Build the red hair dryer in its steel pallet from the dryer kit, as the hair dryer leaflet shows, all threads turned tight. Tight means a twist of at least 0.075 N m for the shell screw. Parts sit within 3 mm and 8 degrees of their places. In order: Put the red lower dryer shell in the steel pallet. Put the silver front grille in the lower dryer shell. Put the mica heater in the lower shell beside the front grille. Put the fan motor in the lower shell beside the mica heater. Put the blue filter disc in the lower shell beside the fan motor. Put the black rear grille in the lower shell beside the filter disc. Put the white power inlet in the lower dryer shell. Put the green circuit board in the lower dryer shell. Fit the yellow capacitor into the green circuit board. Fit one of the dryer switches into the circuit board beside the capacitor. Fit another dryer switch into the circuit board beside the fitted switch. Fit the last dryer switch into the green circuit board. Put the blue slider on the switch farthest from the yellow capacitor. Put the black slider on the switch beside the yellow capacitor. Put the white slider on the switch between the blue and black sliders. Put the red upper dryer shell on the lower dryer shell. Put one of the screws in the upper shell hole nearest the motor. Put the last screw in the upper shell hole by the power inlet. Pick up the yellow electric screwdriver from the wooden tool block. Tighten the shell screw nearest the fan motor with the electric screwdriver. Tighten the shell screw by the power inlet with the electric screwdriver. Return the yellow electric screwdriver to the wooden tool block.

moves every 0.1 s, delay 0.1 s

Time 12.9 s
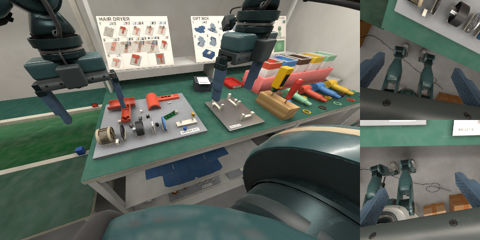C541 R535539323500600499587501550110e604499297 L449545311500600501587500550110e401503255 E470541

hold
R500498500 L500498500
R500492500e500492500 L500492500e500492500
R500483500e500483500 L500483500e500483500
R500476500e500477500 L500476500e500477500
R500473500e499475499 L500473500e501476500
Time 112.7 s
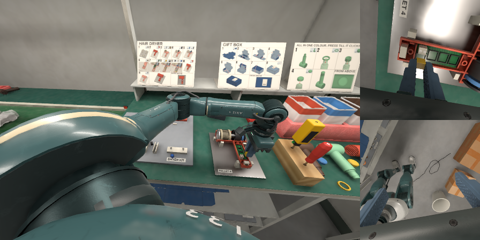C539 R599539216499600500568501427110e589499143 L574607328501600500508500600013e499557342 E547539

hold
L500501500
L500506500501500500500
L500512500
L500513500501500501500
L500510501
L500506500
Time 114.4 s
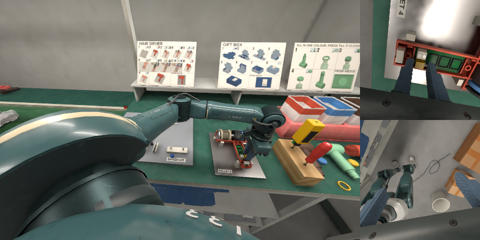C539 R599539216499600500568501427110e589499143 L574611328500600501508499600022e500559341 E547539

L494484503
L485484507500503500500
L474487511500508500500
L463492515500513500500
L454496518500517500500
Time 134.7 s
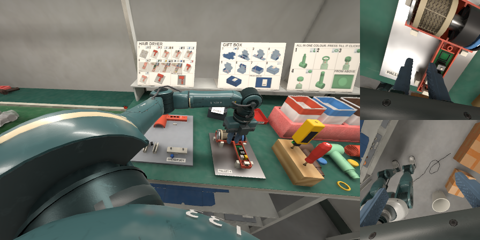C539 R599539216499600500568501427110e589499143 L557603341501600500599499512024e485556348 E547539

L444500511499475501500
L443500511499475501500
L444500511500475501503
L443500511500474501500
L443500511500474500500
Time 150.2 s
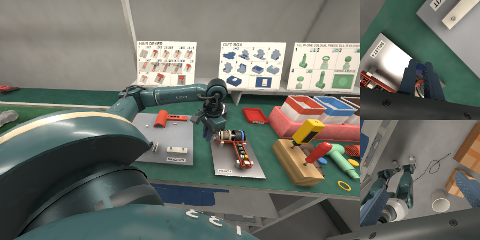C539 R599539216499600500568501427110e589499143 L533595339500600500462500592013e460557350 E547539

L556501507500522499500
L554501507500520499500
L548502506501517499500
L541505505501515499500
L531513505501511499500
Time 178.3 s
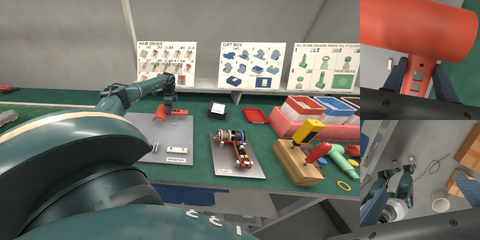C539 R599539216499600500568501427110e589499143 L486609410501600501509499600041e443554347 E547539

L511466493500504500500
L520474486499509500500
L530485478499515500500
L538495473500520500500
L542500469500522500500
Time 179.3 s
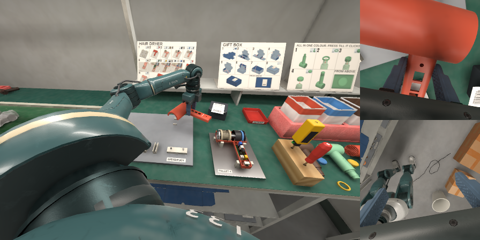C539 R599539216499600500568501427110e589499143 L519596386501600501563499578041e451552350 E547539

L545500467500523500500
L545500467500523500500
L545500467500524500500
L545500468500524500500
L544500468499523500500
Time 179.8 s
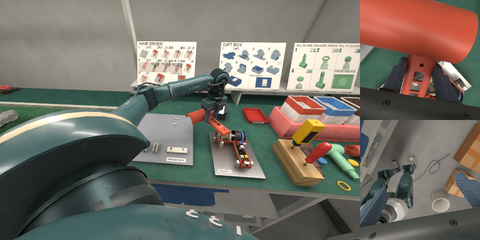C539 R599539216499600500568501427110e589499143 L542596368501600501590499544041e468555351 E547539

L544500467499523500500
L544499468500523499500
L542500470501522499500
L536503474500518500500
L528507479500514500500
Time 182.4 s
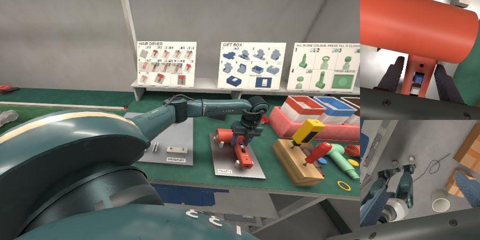C539 R599539216499600500568501427110e589499143 L573613345501600501600499493050e497561342 E547539

L500482501
L500475501
L500476500
L498479499
L494482500
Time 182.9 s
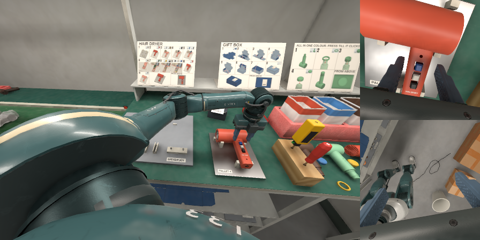C539 R599539216499600500568501427110e589499143 L573604346502600501600498493050e497558343 E547539

L485485500500500500497
L473487500
L460491499499500501495
L450496499
L446499499499500501496
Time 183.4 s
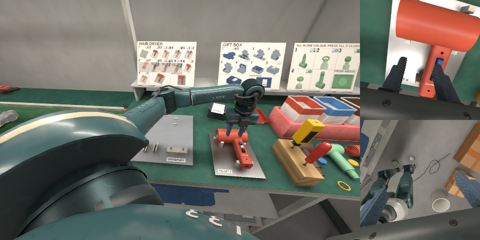C539 R599539216499600500568501427110e589499143 L559597345501600501600499493043e487555347 E547539

L443500499
L443500499500500501496
L443501499
L443500498499500501496
L443500498
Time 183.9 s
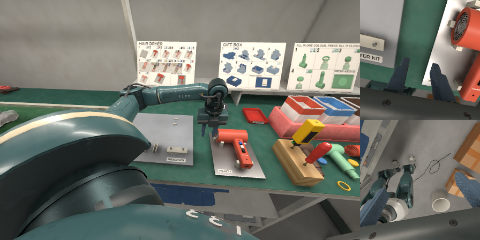C539 R599539216499600500568501427110e589499143 L530597345501600501600499493031e458555350 E547539

L443500499499500501496
L444500499
L448501499499500501497
L455502499
L463507500
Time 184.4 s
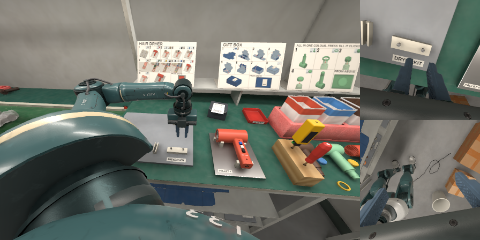C539 R599539216499600500568501427110e589499143 L501597345500600500600500493024e428547342 E547539

L471515499
L480524499
L491530500
L498531501
L500528500
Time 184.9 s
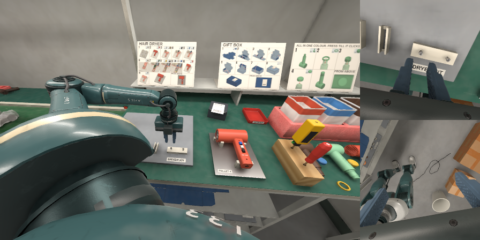C539 R599539216499600500568501427110e589499143 L490608344500600500600500492024e417541335 E547539

L500519500
L500508500
hold
hold
L500506500
L501511500501501499500
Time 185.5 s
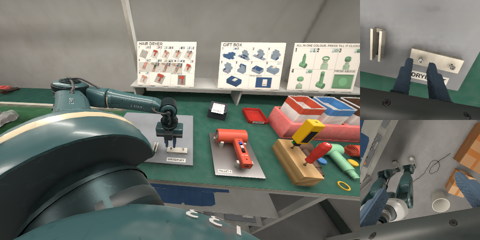C539 R599539216499600500568501427110e589499143 L490615344500600500600500493024e418543336 E547539

L501513500
L500511500
L500507500
hold
L500500500
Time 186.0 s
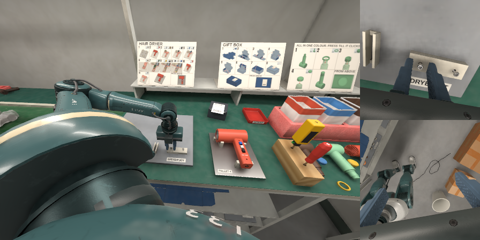C539 R599539216499600500568501427110e589499143 L490620344500600501600500492024e418544336 E547539

L500500500500500500476
hold
hold
hold
hold
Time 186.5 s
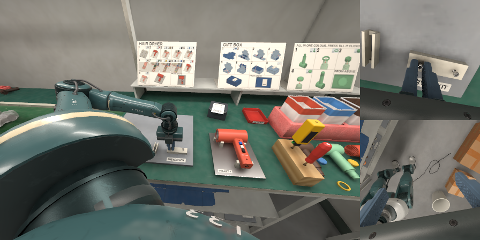C539 R599539216499600500568501427110e589499143 L490620344500600501600500492008e418544336 E547539

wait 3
L500489500
L500476500
L501466501
L503463501
L504461500
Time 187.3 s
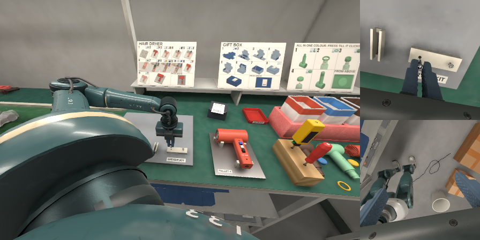C539 R599539216499600500568501427110e589499143 L491612345501600501600500492008e417542335 E547539

L504461500
L511465501
L520471501
L532482502
L543493502
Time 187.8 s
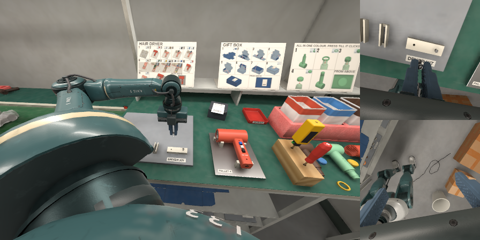C539 R599539216499600500568501427110e589499143 L496593345500600501600500492008e421542338 E547539

L550499502e550519524
L553501502e554515520
L555500503e556513516
L555501503e556512511
L554501503501500499500e554508507
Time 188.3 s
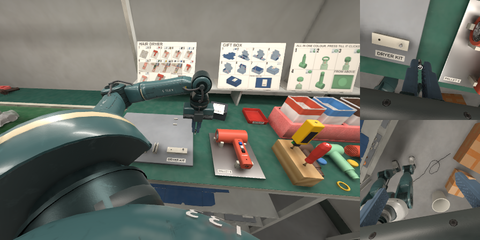C539 R599539216499600500568501427110e589499143 L521591346500600500600500492008e448552349 E547539

L554500502
L554500502e552498500
L554500503e548489498
L553501503e549491494
L551501503
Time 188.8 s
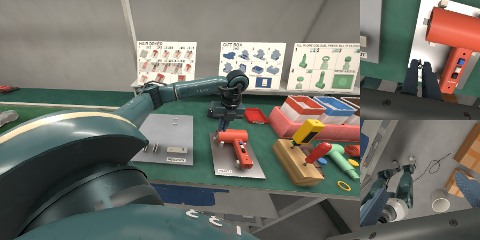C539 R599539216499600500568501427110e589499143 L550590347500600500600500492008e476552350 E547539

L543503502
L535507502
L525516502
L517524502
L508526501
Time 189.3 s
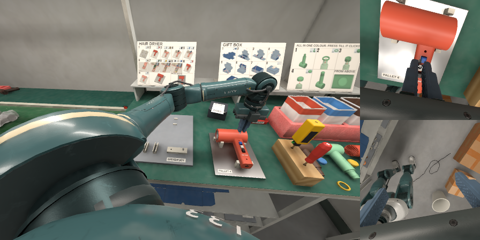C539 R599539216499600500568501427110e589499143 L571594348500600501600500492008e496551345 E547539

L502522501
L499513500500500499500
hold
L500500500
hold
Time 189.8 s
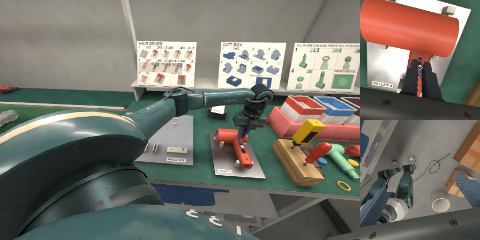C539 R599539216499600500568501427110e589499143 L573603348501600501600499492008e497555344 E547539

hold
L500504500
L500509499499500499500
L500512499
L500512500
L500509501
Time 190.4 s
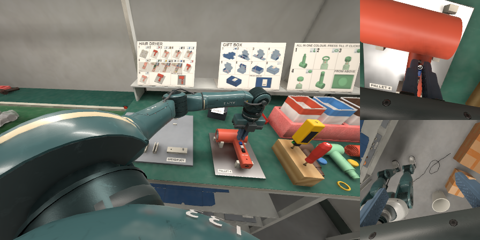C539 R599539216499600500568501427110e589499143 L573606348502600500600498492008e497556344 E547539

L500506500
hold
hold
L501500500
hold
L501500500500500500510
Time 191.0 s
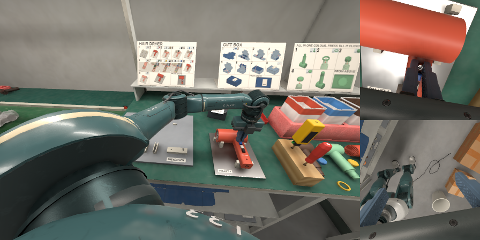C539 R599539216499600500568501427110e589499143 L573609348502600500600498492008e497558343 E547539

L500500500500500500509
hold
hold
L500498500
L500490500
L500482500
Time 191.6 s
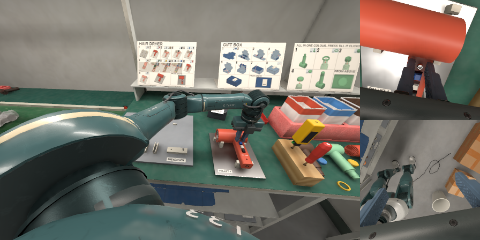C539 R599539216499600500568501427110e589499143 L573608348502600500600498492017e497557343 E547539

L499481500
L496486500
L487486499
L475483498
L462487498
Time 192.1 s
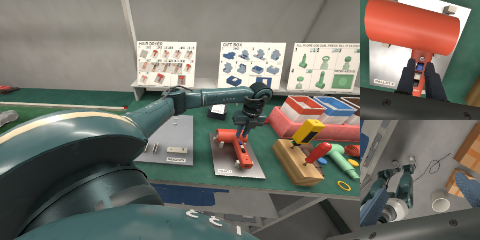C539 R599539216499600500568501427110e589499143 L570600348502600500600498492017e494554345 E547539

L452495497500500501503
L445500496
L443500496
L442500495
L442501495499500501500
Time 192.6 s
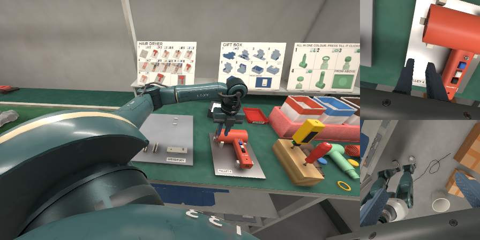C539 R599539216499600500568501427110e589499143 L546597346502600501600498492020e470554351 E547539

L442501496
L443500496499499502503
L449501496
L457504496
L466512497
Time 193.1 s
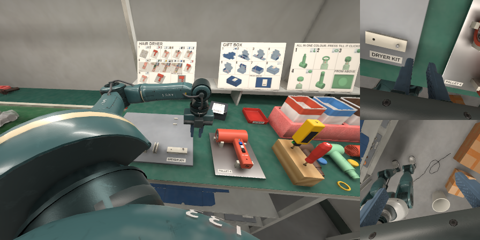C539 R599539216499600500568501427110e589499143 L516597344501600500600499493023e442550348 E547539

L474520498
L486528499
L495532500
L499531500
L500524500
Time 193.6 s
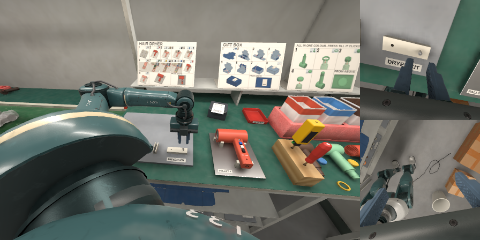C539 R599539216499600500568501427110e589499143 L505608343500600500600500492023e430549343 E547539

L500514500
hold
hold
hold
L500505500500501500500
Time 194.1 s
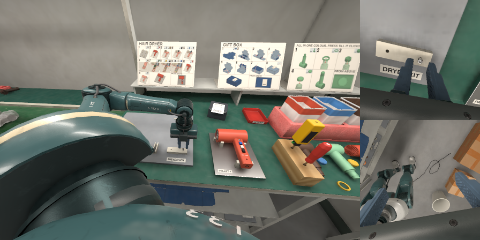C539 R599539216499600500568501427110e589499143 L505615343500600500600500493023e431551343 E547539

L501511500
L501513500
L500510501
L500505501
L500502500
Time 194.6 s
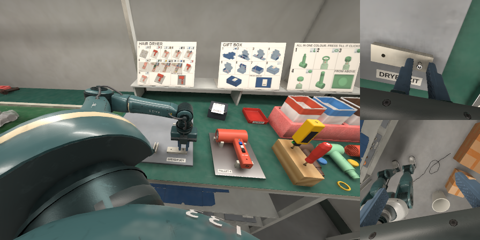C539 R599539216499600500568501427110e589499143 L505620343500600500600500492023e431552343 E547539

hold
hold
L500500500500500500477
hold
hold
hold
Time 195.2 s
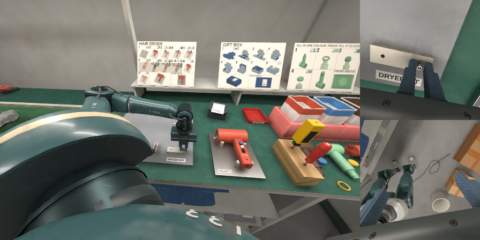C539 R599539216499600500568501427110e589499143 L506620343500600500600500492009e431553343 E547539

hold
hold
L500489500
L500476500
L502466500
L503462499
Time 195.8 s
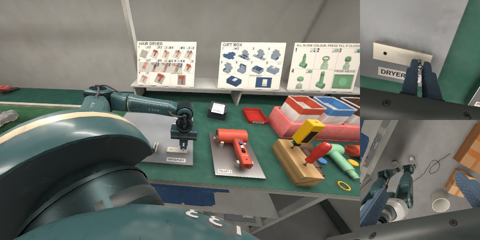C539 R599539216499600500568501427110e589499143 L506615343500600500600500492008e431551343 E547539

L504460499
L507462499
L516469495
L527479492
L539489488e543505515
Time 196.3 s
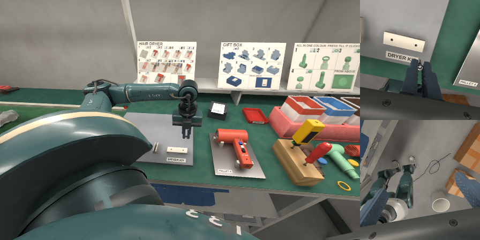C539 R599539216499600500568501427110e589499143 L509596342500600500600500492008e434549345 E547539

L547497485e550507514
L551500484e556510510
L553500484500500499500
L553500484
L553500483
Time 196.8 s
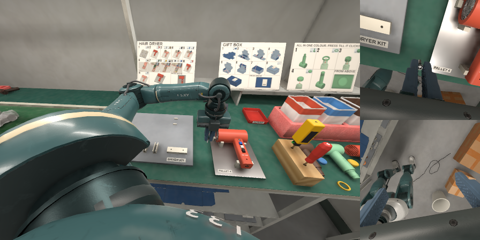C539 R599539216499600500568501427110e589499143 L533593335500600500600500492008e461553351 E547539

L552500483
L552501484
L546501486
L540503488
L532510491
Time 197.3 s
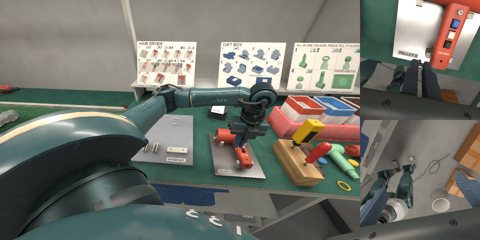C539 R599539216499600500568501427110e589499143 L560593326500600499600500492008e489554347 E547539

L525517493
L514521495
L505520498
L501513500
L500505500
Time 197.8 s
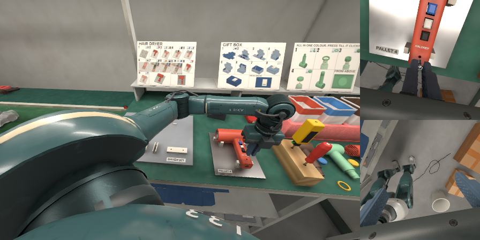C539 R599539216499600500568501427110e589499143 L571601322500600500600500492008e499557342 E547539

hold
hold
L500504500500501498500
L499509500499501496500
L499512500
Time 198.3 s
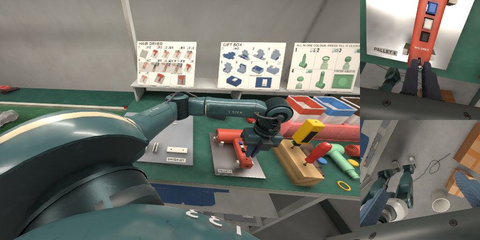C539 R599539216499600500568501427110e589499143 L571603322502600500600498491008e498558342 E547539

L500512500
L500510500
L500508500
hold
hold
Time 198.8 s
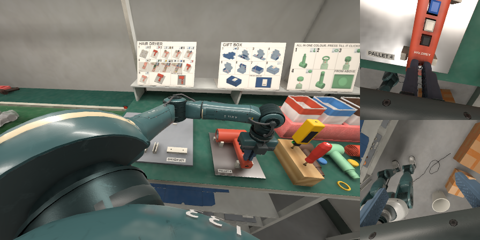C539 R599539216499600500568501427110e589499143 L571608322504600499599496491008e496561343 E547539

hold
L500500499500500500510
L500500499500500500509
L500500500
hold
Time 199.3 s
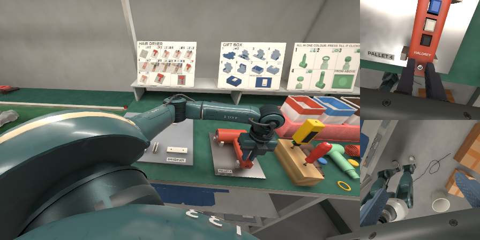C539 R599539216499600500568501427110e589499143 L571609322504600499600496491017e496561342 E547539

L500498500
L500488500
L501476500
L502465501
L504460502500499500503
L509460503499495497500
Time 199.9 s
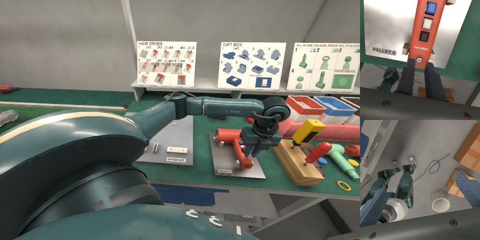C539 R599539216499600500568501427110e589499143 L571600322504600499599496491017e497557343 E547539

L515466505498490493507
L523479508497481488500
L529492509494474485506
L531501510492472483500
L532503511490472482507
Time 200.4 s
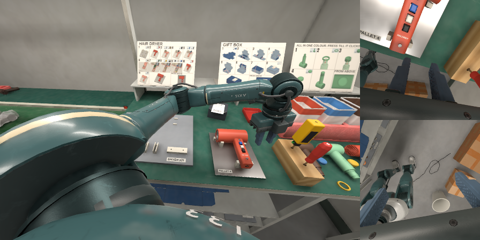C539 R599539216499600500568501427110e589499143 L581585325520598497597481517033e499552343 E547539

L532503510488472482500
L532503510486473482507
L531502510484474482500
L531502511482475482507
L531502510481476482500
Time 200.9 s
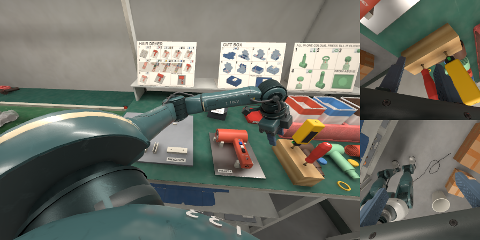C539 R599539216499600500568501427110e589499143 L597586331552585493566465566047e497561342 E547539

L531502510479477483507
L530501510478479483500
L530501510477480483505
L527501509478483485500
L522501507481487487500
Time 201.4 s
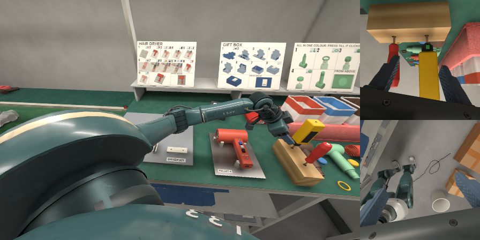C539 R599539216499600500568501427110e589499143 L613587336578561490524484596066e497572337 E547539

L513500504488493492500
hold
hold
hold
L509505501501499499500
